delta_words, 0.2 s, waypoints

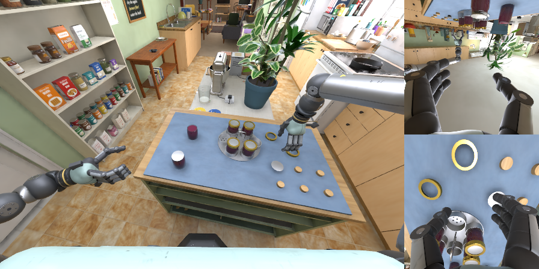R 419 533 435, 1 100 -1, 3 -1 -100, 80, tips 0 -49 145, 23 48 147, 0 48 147, -23 48 147. L -294 428 263, 90 2 43, -43 -1 90, 84, tips 0 51 145, 23 -50 146, 0 -50 147, -23 -50 147. Base. Camera 1543, 0 74 67, 100 0 0

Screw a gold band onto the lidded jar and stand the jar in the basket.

R right 53 down 13 away 4 ccw 11 open 1t500500500i500501500m500500500r500499500 L right 0 tipaway 0 open 1t500499500i500499500m500500500r500500500 B500500500
